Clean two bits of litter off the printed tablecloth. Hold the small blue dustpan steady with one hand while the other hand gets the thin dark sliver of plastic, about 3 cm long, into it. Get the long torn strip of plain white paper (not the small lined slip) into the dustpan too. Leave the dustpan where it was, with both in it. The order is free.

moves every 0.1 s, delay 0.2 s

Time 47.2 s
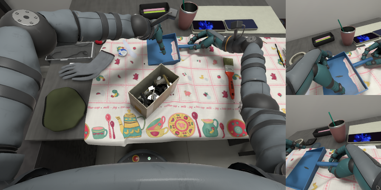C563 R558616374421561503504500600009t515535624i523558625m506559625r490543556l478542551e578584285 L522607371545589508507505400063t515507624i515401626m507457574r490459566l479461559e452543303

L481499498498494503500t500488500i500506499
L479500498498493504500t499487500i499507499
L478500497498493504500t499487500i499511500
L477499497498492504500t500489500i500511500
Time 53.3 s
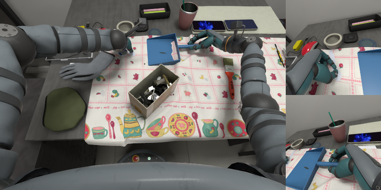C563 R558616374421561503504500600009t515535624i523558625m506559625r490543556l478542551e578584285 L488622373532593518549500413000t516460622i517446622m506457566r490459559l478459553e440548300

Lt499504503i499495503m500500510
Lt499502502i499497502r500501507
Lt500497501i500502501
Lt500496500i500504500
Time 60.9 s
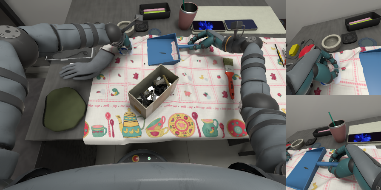C563 R558616374421561503504500600009t515535624i523558625m506559625r490543556l478542551e578584285 L486622377532594512541498409000t519461621i526449621m507457569r490459562l479461556e441549301

Lt498497499i493500500m500500497l500500498
Lt502492498i499507498m500500497r500499497l500500498
Lt502495499i500505499m500499498l500499498
Lt503492498i501507498
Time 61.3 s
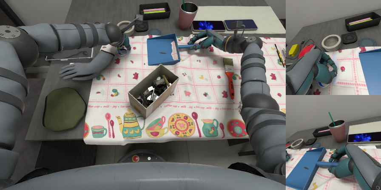C563 R558616374421561503504500600009t515535624i523558625m506559625r490543556l478542551e578584285 L486622377532594513541498409000t514460621i517447623m507456565r490459558l479459553e441549301

Lt503488496i502511496r499499499
L499499498t504483494i503514494
L499496498t504481492i503517492
L499492498t503482493i501516492m500499499
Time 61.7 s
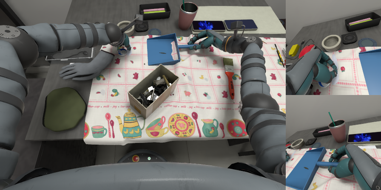C563 R558616374421561503504500600009t515535624i523558625m506559625r490543556l478542551e578584285 L486622377532594513541498409000t514461622i517448623m507456563r490458556l478458551e441549301

L499488499t501490497i499509497r500499499l500500499
L499487499t502492498i500507498
L499487498
L499490498t502490497i500508497
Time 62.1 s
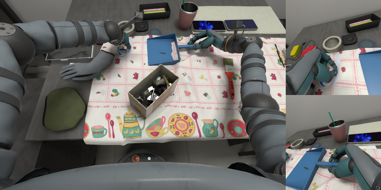C563 R558616374421561503504500600009t515535624i523558625m506559625r490543556l478542551e578584285 L486619377532594513541498409000t514460623i519448624m507455562r490457556l478458551e440547300

L500495499
hold
Li501509497
hold
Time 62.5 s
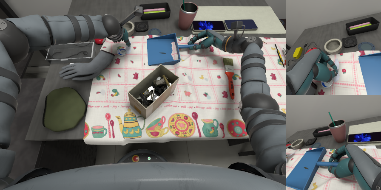C563 R558616374421561503504500600009t515535624i523558625m506559625r490543556l478542551e578584285 L486615377532594513541498409000t513461623i517448624m507455562r490457555l478458550e439545300

Lt503489496
hold
Li502509496
hold
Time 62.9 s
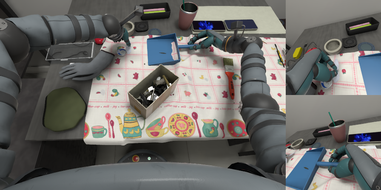C563 R558616374421561503504500600009t515535624i523558625m506559625r490543556l478542551e578584285 L486615377532594513541498409000t513461624i517449624m507455562r490457555l478458550e439545300

Lt503487496i502510496
Lt503488496i501509496
hold
hold
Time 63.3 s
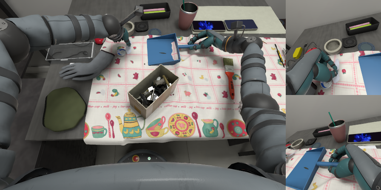C563 R558616374421561503504500600009t515535624i523558625m506559625r490543556l478542551e578584285 L486615377532594513541498409000t514461624i518449624m507455562r490457555l478458550e439545300

hold
hold
hold
hold
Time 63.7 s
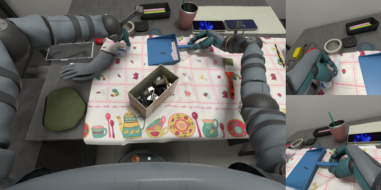C563 R558616374421561503504500600009t515535624i523558625m506559625r490543556l478542551e578584285 L486615377532594513541498409000t513461624i517448624m507455562r490457555l478458550e439545300

hold
hold
hold
hold
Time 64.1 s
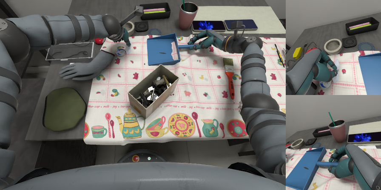C563 R558616374421561503504500600009t515535624i523558625m506559625r490543556l478542551e578584285 L486615377532594513541498409000t513461624i517448624m507455562r490457555l478458550e439545300

hold
hold
hold
hold
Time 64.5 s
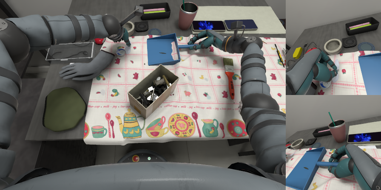C563 R558616374421561503504500600009t515535624i523558625m506559625r490543556l478542551e578584285 L486615377532594513541498409000t513461624i517448624m507455562r490457555l478458550e439545300

hold
hold
hold
Li502509497
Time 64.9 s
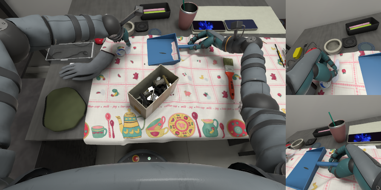C563 R558616374421561503504500600009t515535624i523558625m506559625r490543556l478542551e578584285 L486615377532594513541498409000t513461624i517448624m507455562r490457555l478458550e439545300

hold
hold
hold
hold
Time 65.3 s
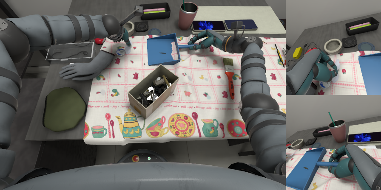C563 R558616374421561503504500600009t515535624i523558625m506559625r490543556l478542551e578584285 L486615377532594513541498409000t514461624i518449624m507455562r490457555l478458550e439545300

hold
hold
hold
hold
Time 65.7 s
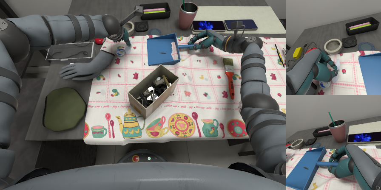C563 R558616374421561503504500600009t515535624i523558625m506559625r490543556l478542551e578584285 L486615377532594513541498409000t514461624i518449624m507455562r490457555l478458550e439545300

hold
hold
hold
hold
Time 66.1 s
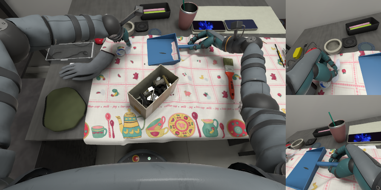C563 R558616374421561503504500600009t515535624i523558625m506559625r490543556l478542551e578584285 L486615377532594513541498409000t514461624i518449624m507455562r490457555l478458550e439545300

hold
hold
hold
hold
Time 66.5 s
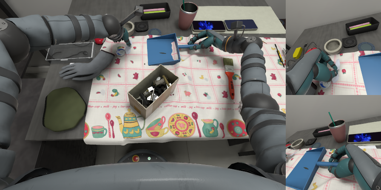C563 R558616374421561503504500600009t515535624i523558625m506559625r490543556l478542551e578584285 L486615377532594513541498409000t514461624i518449624m507455562r490457555l478458550e439545300

hold
L499498498
L501489498500501499500
L504480497501501498500
L508473496501501498500
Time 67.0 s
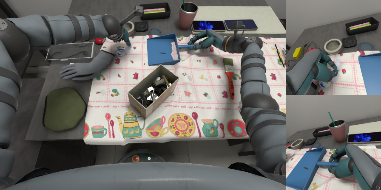C563 R558616374421561503504500600009t515535624i523558625m506559625r490543556l478542551e578584285 L486615377532594513541498409000t514461624i518449624m507455562r490457555l478458550e439545300

L514472495501502498500
L523477495502503498500
L529485493502502497500
L533492492501502497500
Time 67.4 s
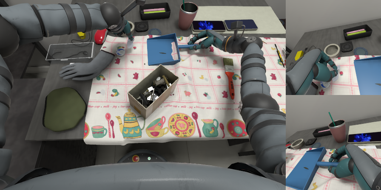C563 R558616374421561503504500600009t515535624i523558625m506559625r490543556l478542551e578584285 L491604376535593513539498408000t514461624i518449624m507455562r490457555l478458550e438539300

L534497492501502498500
L534499492501502498500
L534500492501502497500
L533504493502502497500
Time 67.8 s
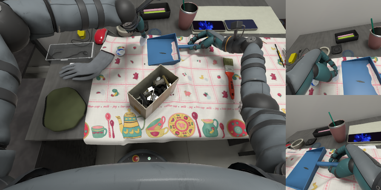C563 R558616374421561503504500600009t515535624i523558625m506559625r490543556l478542551e578584285 L505600373538591514536499407000t514461624i518449624m507455562r490457555l478458550e445538301

L531510493502502498500
L525519494
L517527495501501499500
L509530496
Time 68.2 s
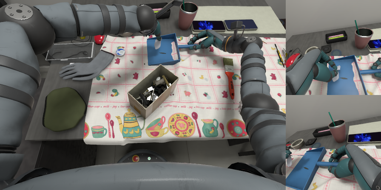C563 R558616374421561503504500600009t515535624i523558625m506559625r490543556l478542551e578584285 L521602371542590514533500406000t514461624i518449624m507455562r490457555l478458550e454541303

L503529497
L501523498
L501516498m500500501l500500501e505518497
L500508498t502494498i499503498m500501503r500501502
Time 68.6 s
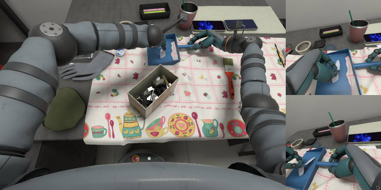C563 R558616374421561503504500600009t515535624i523558625m506559625r490543556l478542551e578584285 L526615370543589515532500405000t514461624i518449624m507455562r490457555l478458550e461550303

Lt501506500i498491500m499501506r500502506l501502505
Lt502513501i498484501m499502508r500502509l501502507
Lt501515501i498483501m500501505l501502506
Li499490501m500500502r500501505l501501504
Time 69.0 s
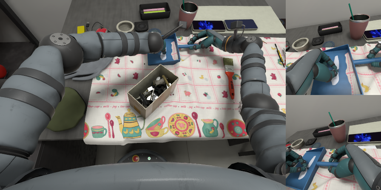C563 R558616374421561503504500600009t515535624i523558625m506559625r490543556l478542551e578584285 L527620370543589515532500405000t514462623i517447624m507456566r490458558l478459552e462554302

Lt500504500m500500502r500500502
Lr500500501
L498498499m500500502
L498491499m500500502
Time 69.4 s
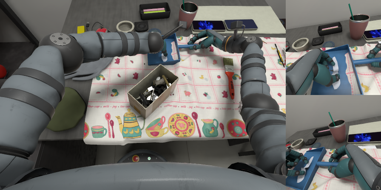C563 R558616374421561503504500600009t515535624i523558625m506559625r490543556l478542551e578584285 L527620370543589515532500405017t515476624i515430625m506457572r490460566l479461559e462554302

L497484498
L496477498
L494471498
L490467494
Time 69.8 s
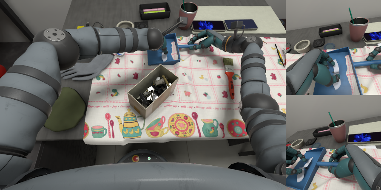C563 R558616374421561503504500600009t515535624i523558625m506559625r490543556l478542551e578584285 L526615370543589515532500405018t515476624i515430626m506457574r490459566l479461559e460552302

L484466490
L480471488
L480477488
L483482489
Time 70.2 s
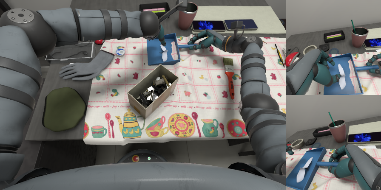C563 R558616374421561503504500600009t515535624i523558625m506559625r490543556l478542551e578584285 L521600367543589515532501405018t515476624i515430626m506457574r490459566l479461559e453543303

L487486491499500500500
L492493494
hold
Rt502515496m499492497 L499500499
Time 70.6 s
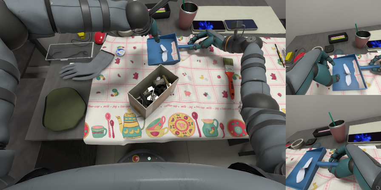C563 R558616374421561503504500600009t515535624i523558625m506559625r490543556l478542551e578584285 L515593363543589515532500405018t515476624i515430626m506457574r490459566l479461559e444537301

hold
hold
hold
hold
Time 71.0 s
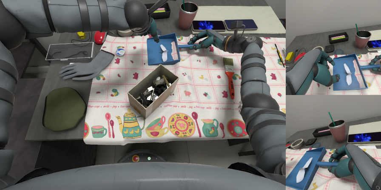C563 R558616374421561503504500600009t515535625i523558625m505559625r490543556l478542551e578584285 L514593363543589514532500405018t515476624i515430626m506457574r490459566l479461559e443536301

hold
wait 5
Rt501510497i499495499m500495498 L493497495t500503500i500497500
Rt500503499i500499499m500498499 L487494491t500507500i500493500
Rt500499500i500501500m500501500 L483493489
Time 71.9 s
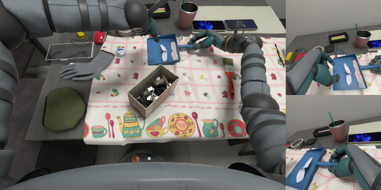C563 R558616374421561503504500600009t515535625i523558625m505559625r490543556l478542551e578584285 L514593363543589514532500405018t515476624i515430626m506457574r490459566l479461559e443536301

Rt500499500m500501500 L482492488
Rt500498500i500502500m500502500 L480491487
R499498498t500498500i500503500m500502500 L479491487
R502492498t500493500i500507500m500506500r500499502l500499501 L479491487
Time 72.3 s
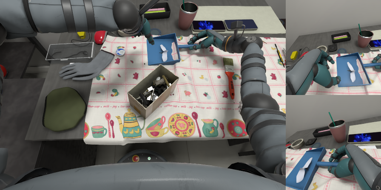C563 R558616374421561503504500600012t515533625i524559625m505561625r490543556l478542551e578584285 L508590359543589515532500405027t515483624i515424626m506457574r490459566l479461559e436534299

R507485498t500489500i500512501m501511500r500498504l500498504 L481492487
R512477497t500485500i500515501m501515500r500499503l500499503 L483493489
R514472495t500488500i500512500m501512500r500499506l501499505 L485494491
R516467489 L488495491
